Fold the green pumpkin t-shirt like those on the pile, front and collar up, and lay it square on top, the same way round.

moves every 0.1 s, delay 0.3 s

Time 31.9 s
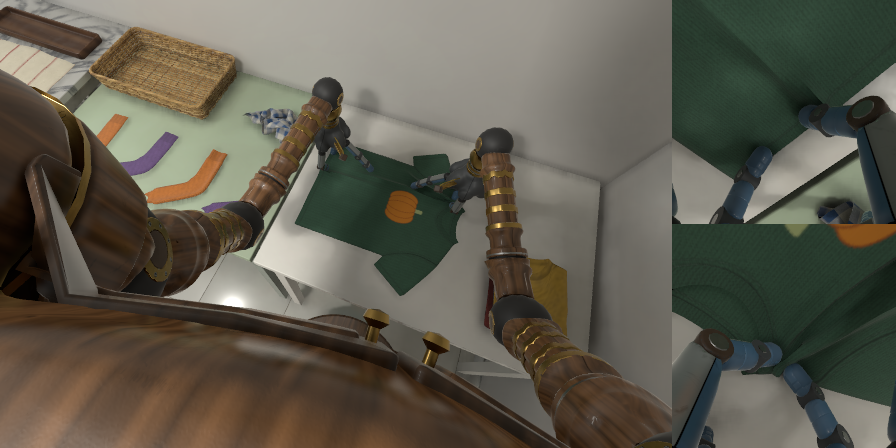C566 R593726372500600500538501593002t500487672i635500666m500508669r366500667e586660268 L492725413500600500463500407046t500534679i646500658m500468679r355500658e443661321

R500502499t500512494m500486491r509500504 L500502499t500504501
R500503499t500514493i505500497m500485491r506500503
Rt500515492m500483490r505500502
R500503500t500515492i504500497m500482490
R500503499t500516491m500481489 Lt500503501
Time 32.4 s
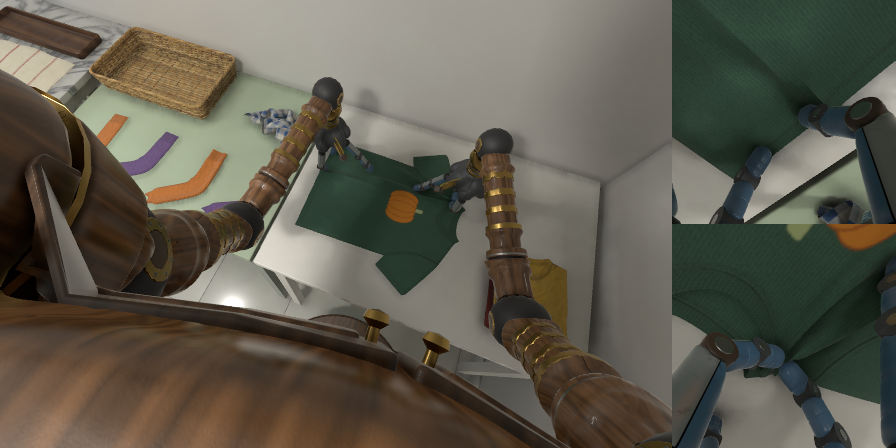C566 R593726372500600500538500593000t500487673i624500674m500507669r378500674e586660268 L492725413500600500463500407047t500533680i646500658m500467679r355500658e443661321

R500503499
Rt500516490m500480487 Lt500503500
R500503498m500479486 Lm501491502
Rt500516489
R499502498m500479485 Lt500502501
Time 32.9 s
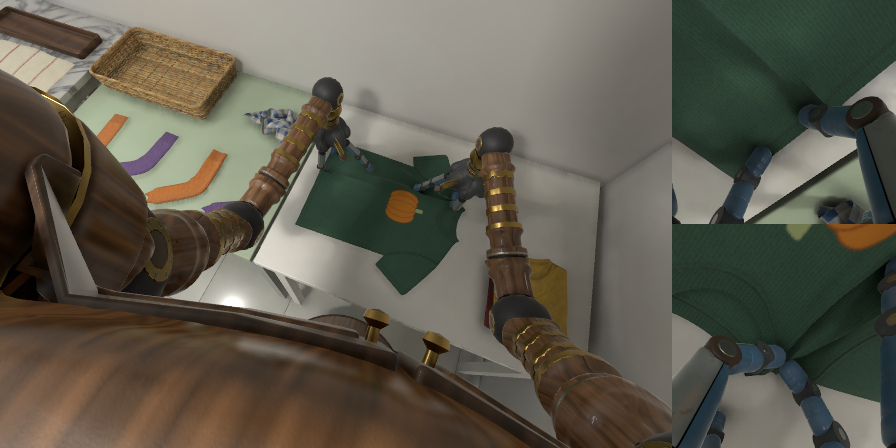C566 R593726373500600500538500593000t500488675i624500674m500507672r384500677e587660269 L492725413500600501463501407047t500534679i646500658m500467679r355500658e443661321

hold
Lt500501501m500491503
R500503499
hold
L500502499m500492503
hold
hold
R500502498 Lm500493503
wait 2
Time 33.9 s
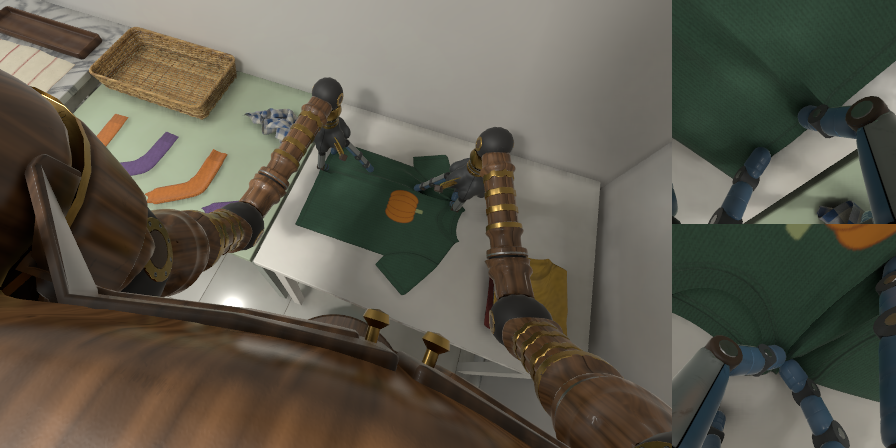C566 R593726372500600500538500593000t500489675i623500675m500507673r384500677e587660269 L492725413500600501463501407047t500533679i646500658m500466679r355500658e443661320

R499503499 Lm500493504
hold
hold
Lm500493503
L500502498
hold
hold
R500502498 L500502499m500493502
hold
hold
R500503499
Lt500501501
Lm500494502
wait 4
R499502498
Lt500502500
R500503499
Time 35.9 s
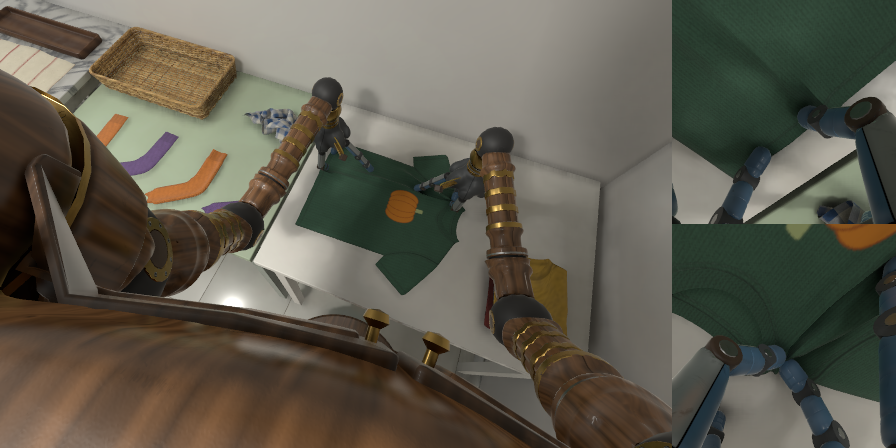C566 R593726372500600500538500593000t500489675i623500675m500507673r384500677e587660269 L492725413500600501463501407046t500532679i646500658m500467679r355500658e443661320

Lm499495502
Lt500503501
L500502499
hold
Lt500502501
R500502499
hold
hold
hold
R500503498
hold
hold
hold
hold
Lm500496502
hold
hold
hold
L500502498m499495502
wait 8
Lm499496502
hold
Lt500506501m499492502
Lt500507501m500491502
Lt500507501m500490502
hold
Lt500499501m500499501
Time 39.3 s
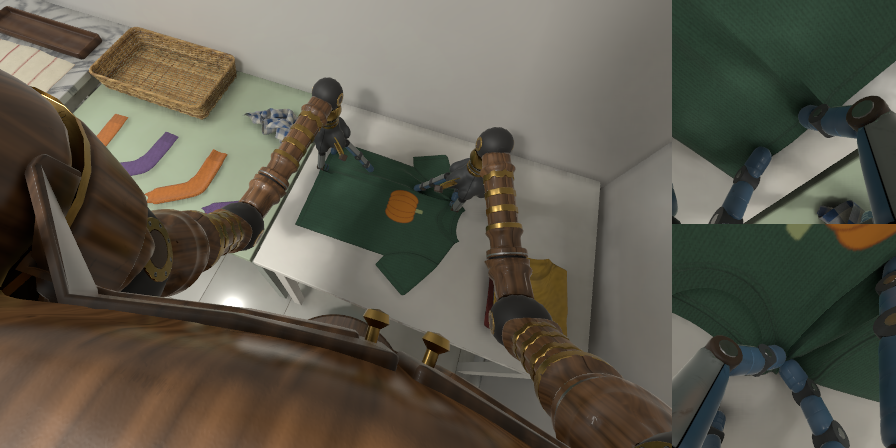C566 R593726372500600500538500593000t500489675i623500675m500507673r384500677e586660268 L492725413500600501463501407048t500534679i646500658m500467679r355500658e443661320

Lt500497501m500503501
Lt500497501m500503501
Lt500496501m500503501
Lt500495500m500504500
Lt500495500m500504500
Lt500495500m500504500
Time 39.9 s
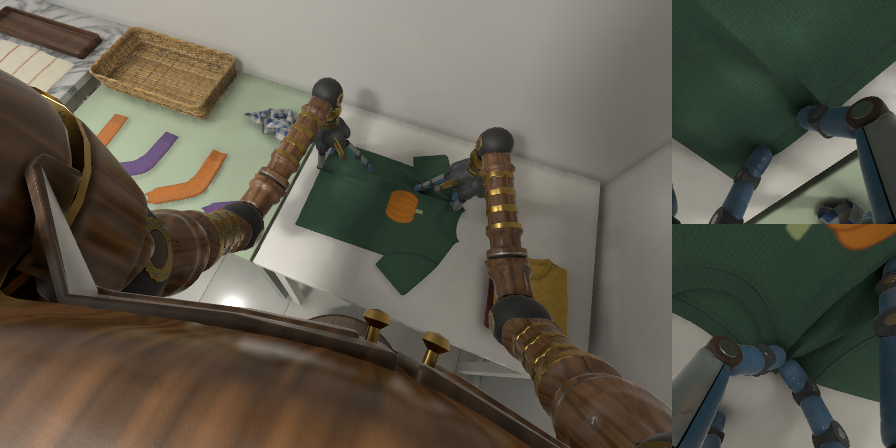C566 R593726372500600500538500593000t500489675i623500675m500507673r384500677e586660268 L492725413500600501463501407045t500532679i646500658m500468678r355500658e443661320

L500502499t500495500m500504500
Lt500495500m500504500
Lt500496500m500504501
Lt500496500m500503501
Lt500496501m500504501
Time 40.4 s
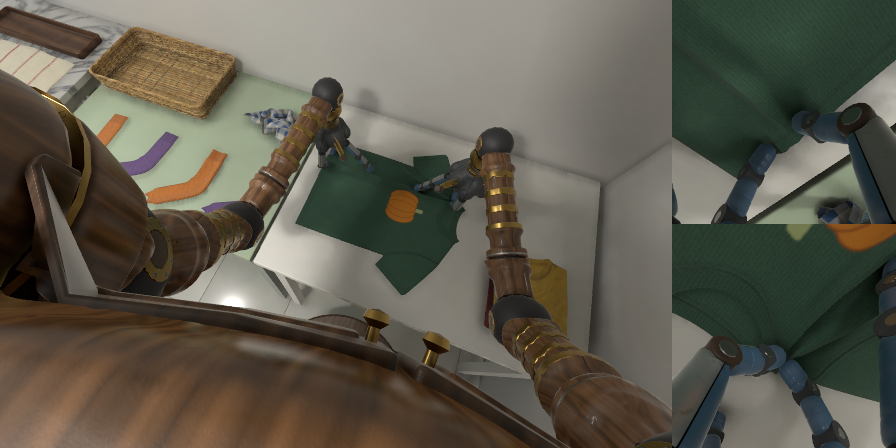C566 R593726372500600500538500593000t500489675i623500675m500507673r384500677e586660268 L492725413500600500463500407030t500524679i646500658m500474678r355500658e443661321

Lt500496500m500504500
Lt500495500m500504500
Lt500495500m500504500
L500501499t500496500m500504500
Lt500496500m500504501
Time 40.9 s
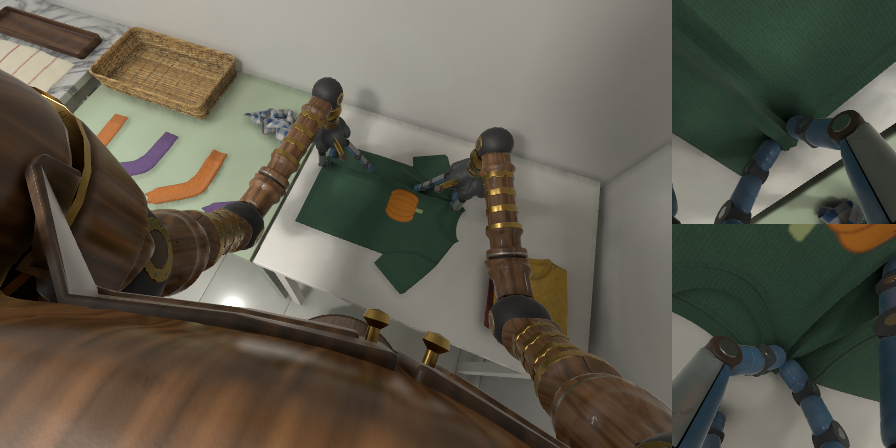C566 R593726372500600500538500593000t500489675i623500675m500507673r384500677e586660268 L492725413500600500463500407016t500517679i646500658m500481678r355500658e443661321

Lt500495500m500504501
L500502498t500495500m500504500
L500502498t500494500m500505500
Lt500493496i499500501m500508495r500500499
Lt500484490i494500505m500523486r503500502
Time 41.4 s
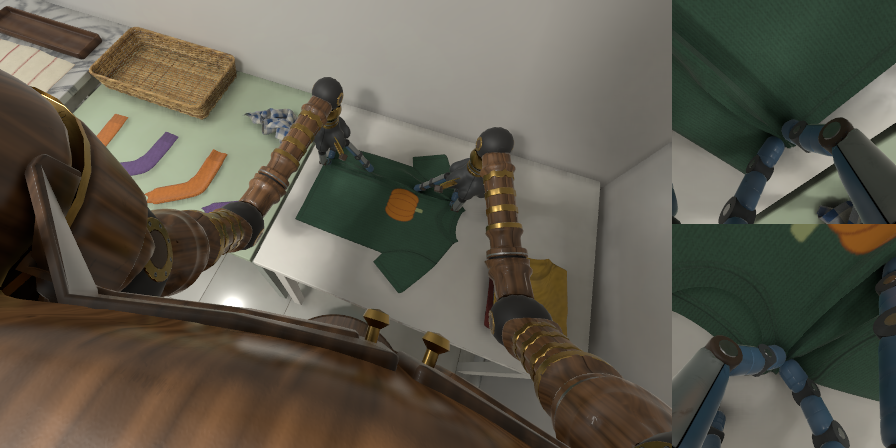C566 R593726372500600500538500593000t500489675i623500675m500507673r384500677e586660268 L492725413500600500463500407004t500511679i646500658m500487679r355500658e443661321

L500502499t500475483i493500506m500535476r506500505
Lt500473482i492500506m500537474r507500505
Li492500506r506500504
Li492500506r504500503
Li492500505m500535473
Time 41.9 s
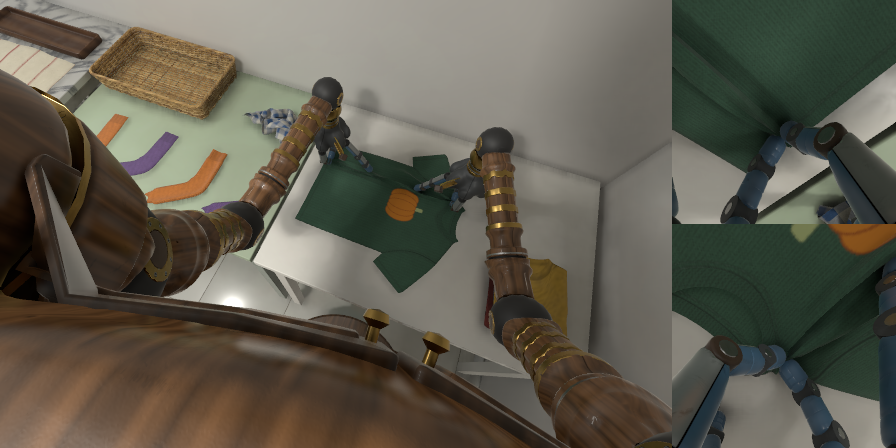C566 R593726372500600500538500593000t500489675i623500675m500507673r384500677e586660268 L492725413500600500463500407000t500508680i643500660m500488679r361500663e443661321

Li492500505r498500499
Li492500505
Li492500505r501500500
Li491500505
Li494500503r502500501
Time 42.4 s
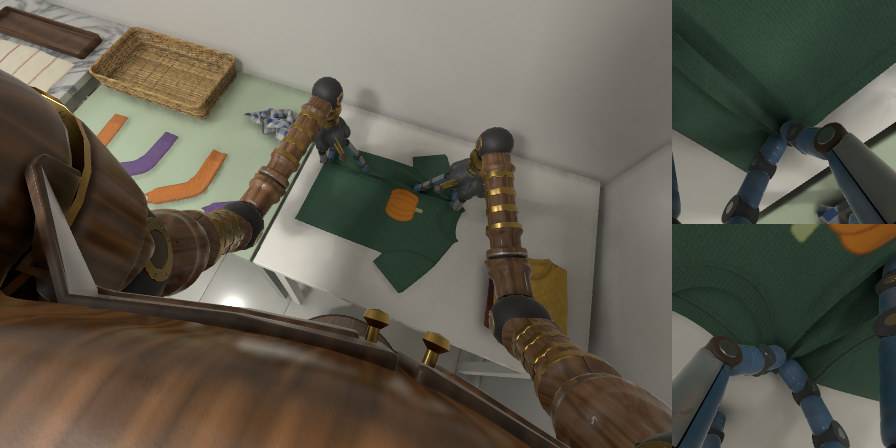C566 R593726372500600500538500593000t500489675i623500675m500507673r384500677e586660268 L492725413500600500463500407000t500509680i629500670m500490679r370500671e443661321

Li496500502r506500503
Li497500501
Li497500501r505500503
Li497500501r505500503
hold
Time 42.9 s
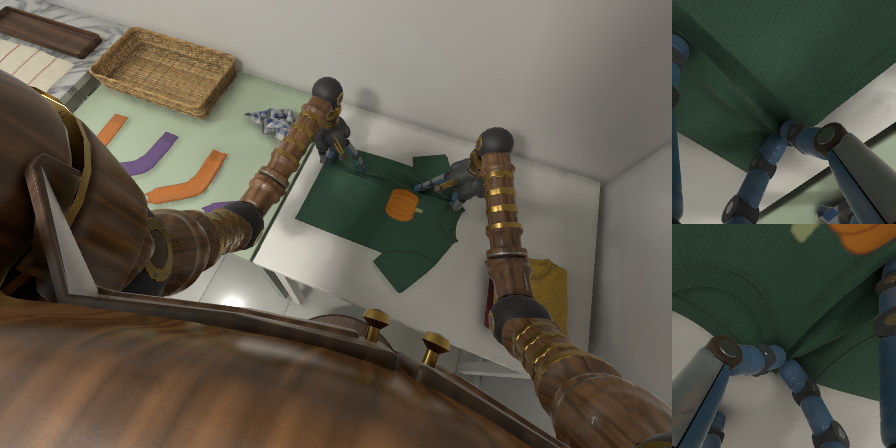C566 R593726372500600500538500593000t500489675i623500675m500507673r384500677e586660268 L492725413500600500463500407000t500509680i619500676m500490679r373500672e443661321

R500502499 L500501498r502500501
R500500499 L500499498
R500497499 L500496499
R500493499 L500493499r501500500
R500490499 L500489499
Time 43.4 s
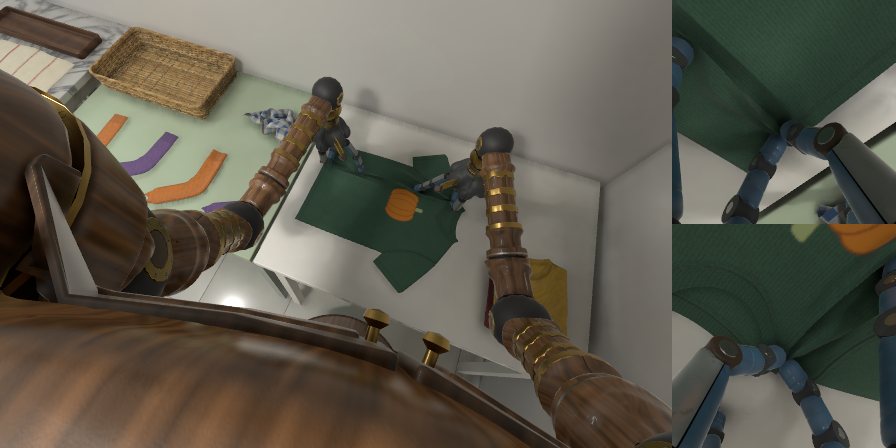C566 R593726372500600500538500593000t500489675i623500675m500507673r384500677e586660268 L492724413500600500463500407000t500509680i616500677m500490679r380500676e443661320

R500487499 L500487499r501500500
R500486499 L500486499r502500501
R500486499 L500486499r503500501
R500486499 L501486499
R500485500 L501486499
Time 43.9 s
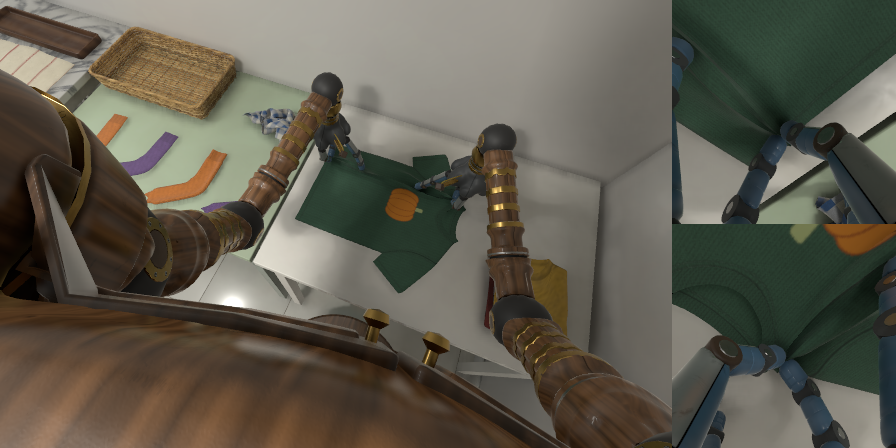C566 R593723372500600500538500593000t500488675i623500675m500507673r384500677e586660268 L492721413500600500463500407000t500509680i616500677m500490679r382500676e443661320

R500486500 L500487499
R500488499 L500488500
R500489499 L500489500
R500491499 L500491499
R500493499 L500493499
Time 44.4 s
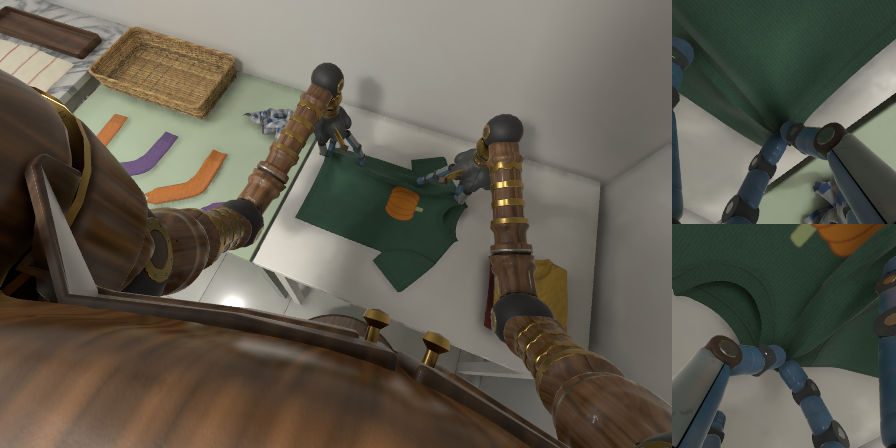C566 R593715372500600500538500593000t500488675i623500675m500507673r384500677e587660269 L492714412500600500463500407000t500509680i616500677m500490679r385500677e442660322

R500496499 L500495499
hold
hold
hold
hold
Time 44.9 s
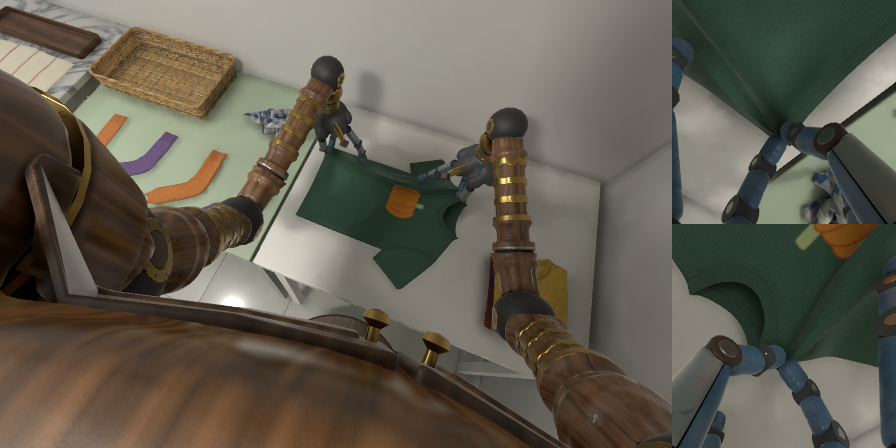C566 R593710372500600500538500593000t500488675i623500675m500507673r384500677e588659270 L492709413500600500463500407000t500509680i616500677m500490679r385500677e442660323

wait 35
R500495499501500499500 L499495499
R500491499 L499491499
R500489498501500500500 L499489499501500500500
R500488498501500500500 L500488499502500499500
R499487499502500499500 L500486499
R499485500 L499485500501500500500
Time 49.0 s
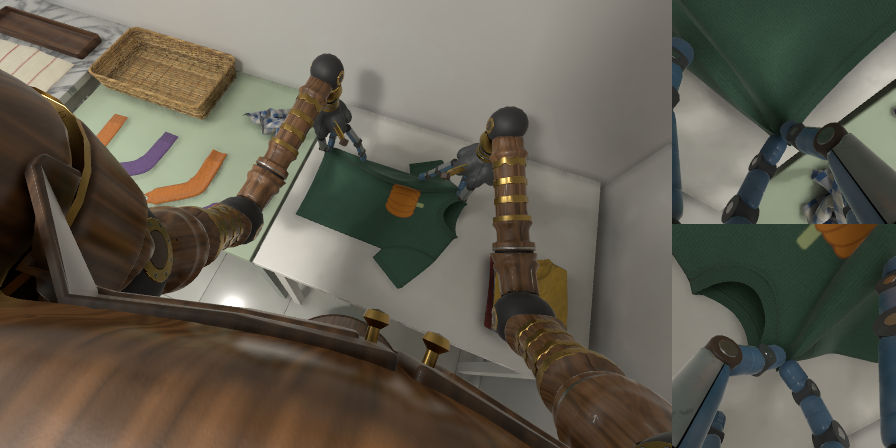C566 R593708372501600501538499593000t500488675i623500675m500507673r384500677e588659269 L492707413500600500463500407000t500509680i616500677m500490679r385500677e442660323

R499484499502499499500 L499484500502500500500
R500483499 L499483500502500499500
R499482499502500500500 L499482499502500499500
R499480500502500499500 L499480499502500499500
R499480499502500499500 L499480499502500499500
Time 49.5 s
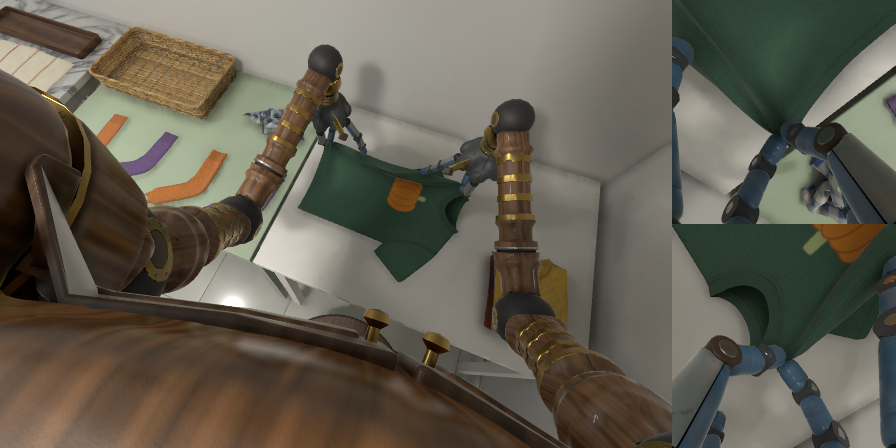C566 R592701373502600504537496593000t500488675i623500675m500507673r384500677e588659269 L492700413501600504463504407000t500509680i616500677m500490679r385500677e442659323

R499479499502500499500 L499479500502500499500
R499478500503500499500 L499478500502500499500e496495508
R499478500503500499500 L500477500502500499500
R500477500502500499500e508495506 L499477500503500499500
R500476500502500499500e513493506 L499476500503500499500e487492513
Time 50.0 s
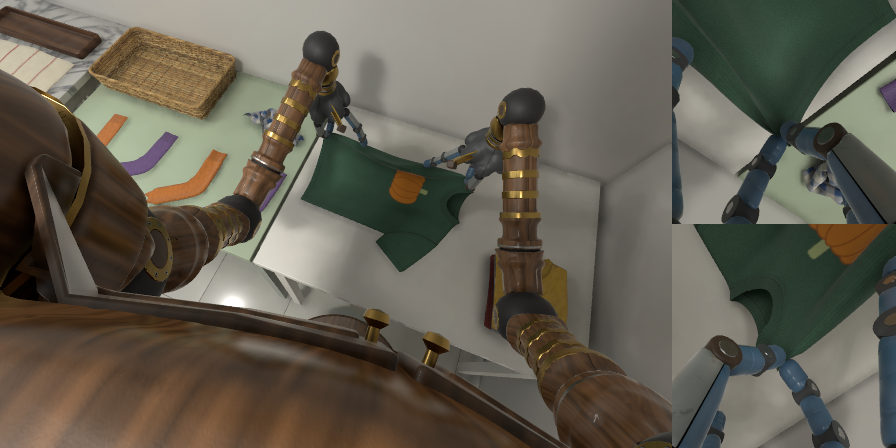C566 R592691373503600508537492593000t500488675i623500675m500507673r384500677e588659270 L491690414503600508463508408000t500509680i616500677m500490679r385500677e441659324

R500476501503500499500e523489505 L499475501503500499500e477487518
R499476501503500499500e530485504 L498476501502500499500e476485519
R500475500503500499500e531484505 L498476500502500499500e480485517
R500476500503500499500e527484505 L499475500503500498500e482486515
R499476500504500499500e521486505 L499475501503500498500e486489512
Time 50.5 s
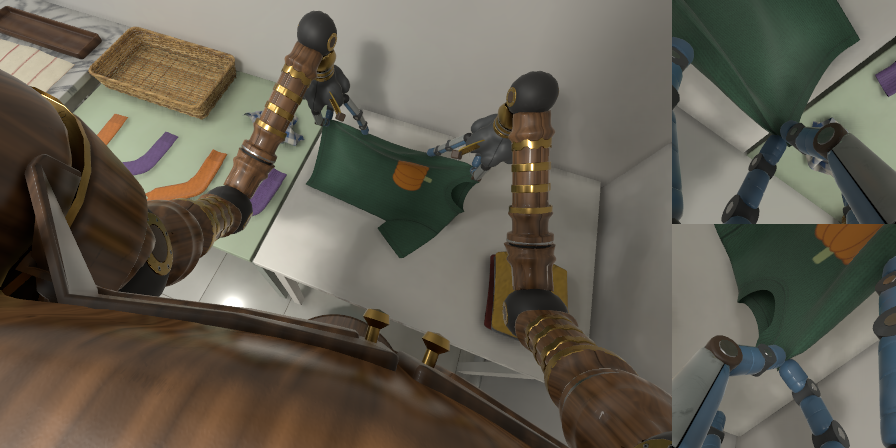C566 R592678374506599513537486592000t500488675i623500675m500507673r384500677e594656272 L491677414505599513463514408000t500509680i616500677m500490679r385500677e435656328

R499476500504500499500e517488505 L499476501504500498500e491491510
R500476501504500499500e514489506 L500476502504500498500e493492509
R500476503504500499500e512489506 L500476503504500498500e495492509
R501477503504500499500e511490506 L500477503504500498500e496492508
R501477503505499499500e510490506 L500477503505500498500e496493508
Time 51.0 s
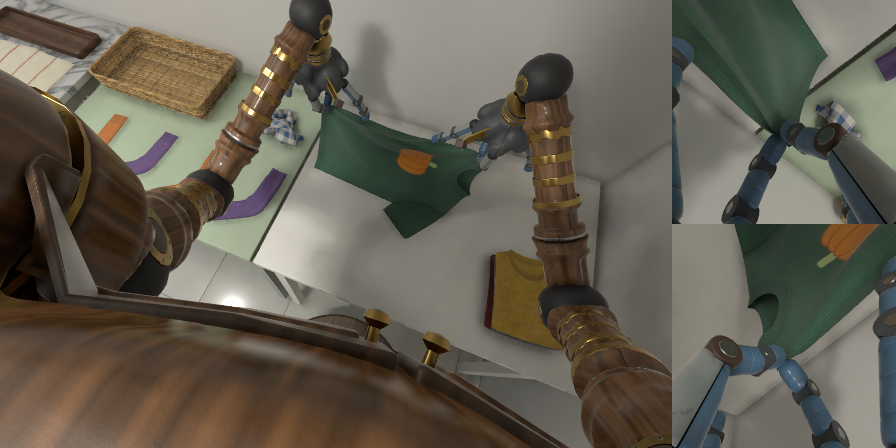C566 R591666375509598520536478591000t500488675i623500675m500507673r384500677e607649273 L490664416508598519464521409000t500509680i616500677m500490679r385500677e426650335

R500478503505499499500e509491506 L500478504505500498500e492490510
R500478504504500498500e507490508 L501478504504500498500e487485513
R501479504504500498500e506490508 L501479504504500498500e484483514
R501481504504500499500e505492507 L500480504504500498500e483482514
R501481504504500499500e505493507 L501481504504500498500e483482513
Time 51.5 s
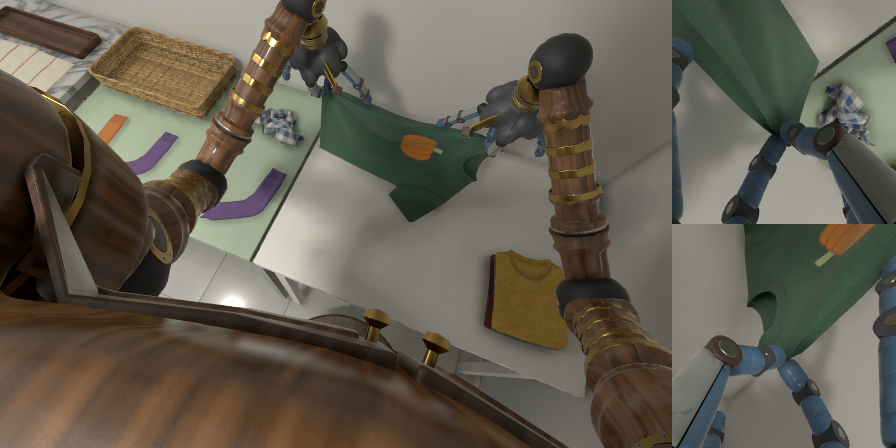C566 R591654377511596528535470589000t500488675i623500675m500507673r384500677e612644275 L490653418511596527465529411000t500509680i616500677m500490679r385500677e423646339

R501482504504500499500 L501482504503500498500e484481513
R501483504504500498500 L501483504503501499500e484480512
R501484504503500498500 L501484504503501499500e484480511
R501486503503500499500 L501485503503500498500e487483510
R501487502503500499500 L500486503503500498500e490486508
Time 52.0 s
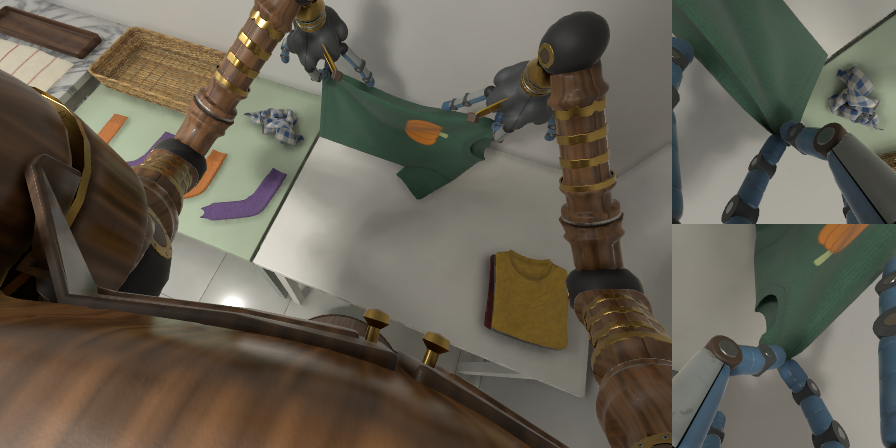C566 R592643380514593534534463586000t500488675i623500675m500507673r384500677e615640279 L491643421513593534466537413000t500509680i616500677m500490679r385500677e414636345

R501487502503500499500 L501487502503500499500e493487507
R501488502503500499500 L501488502502500499500e494487507
R501490502 L501490502502500499500e493488506
R501492502502500500500 L501491502502500499500e494489506
R501495500 L501494500e497493504
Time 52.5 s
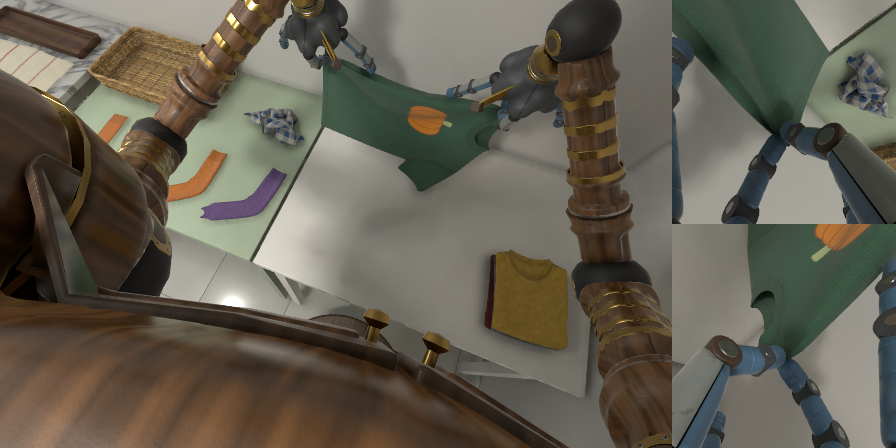C566 R592635383516590540533457584000t500488675i623500675m500507673r384500677e617637282 L492634424515590540467543416000t500509680i616500677m500490679r385500677e407628350

hold
hold
hold
hold
hold
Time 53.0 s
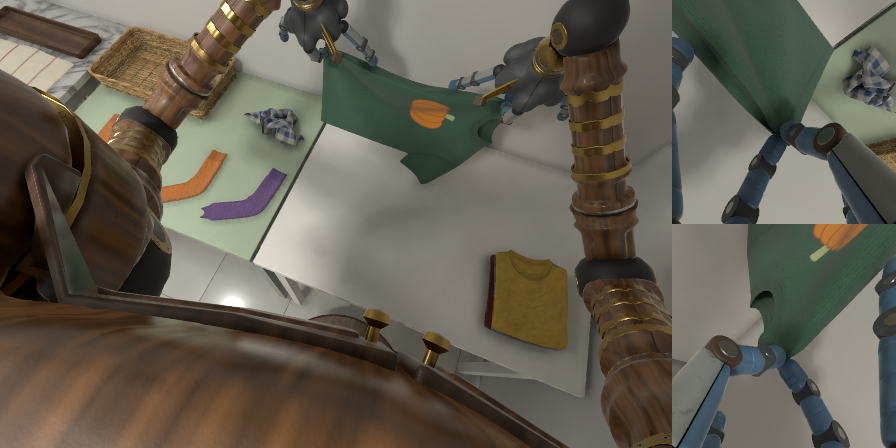C566 R593632384517589543533454583000t500488675i623500675m500507673r384500677e617636283 L492631425516589542467545417000t500509680i616500677m500490679r385500677e404623352

hold
hold
hold
L501499498
R500499499
